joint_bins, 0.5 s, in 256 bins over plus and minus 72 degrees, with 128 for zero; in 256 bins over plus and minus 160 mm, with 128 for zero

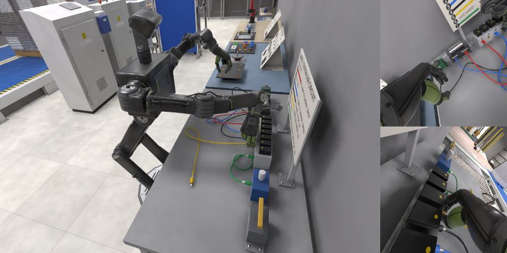R joints 86 -4 -102 44 -107 111 -35, 561 -91 57, 2 -4 -100, -15 -99 4, 7, tips 12 39 123, 23 61 126, 5 62 127, -10 43 56, -22 42 51. L joints 137 87 -108 139 -97 86 -125, 345 310 249, 0 0 -100, -100 -7 0, 24, tips 14 -27 124, 24 -67 125, 6 -67 126, -10 -40 66, -21 -40 59. Torso joints 421. Base. Camera 541 -862 749, -28 74 -61, 95 30 -8

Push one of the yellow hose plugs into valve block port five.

130 134 129 140 134 130 132 51 121 90 148 131 155 137 128 156 140 128 128 129 128 128 128 128 129 128 129 128 129 128 64 128 128 128 128 128 128 128 128 128 128 128 128 128 128 128 128 128 128 128
